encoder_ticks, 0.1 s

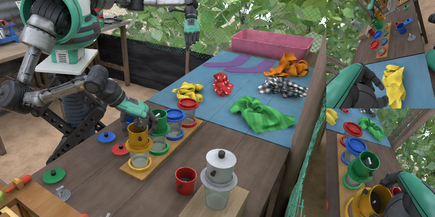R joints -22 34 42 121 63 -80 -28, 343 -445 154, 0 -2 -100, 96 29 -1, 57, tips 15 11 125, 24 83 125, 7 83 125, -10 42 56, -22 42 51. L joints 73 52 -67 84 109 -77 -64, 507 196 221, 0 0 -100, 0 100 0, 5, tips 15 -32 124, 15 -61 125, 6 -44 74, -10 -40 66, -21 -39 60. Torso joints 298. Base. Camera 470 -1146 649, -6 86 -51, 100 6 -1
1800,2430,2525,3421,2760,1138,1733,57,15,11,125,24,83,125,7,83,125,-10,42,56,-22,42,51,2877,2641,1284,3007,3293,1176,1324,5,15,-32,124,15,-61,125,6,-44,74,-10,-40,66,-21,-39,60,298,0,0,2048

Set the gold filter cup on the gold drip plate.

1799,2427,2523,3418,2757,1143,1729,53,15,12,125,24,83,125,7,82,125,-10,42,56,-21,42,51,2877,2641,1284,3007,3293,1176,1324,5,15,-33,124,15,-62,125,6,-44,74,-10,-40,66,-21,-39,60,298,0,0,2048
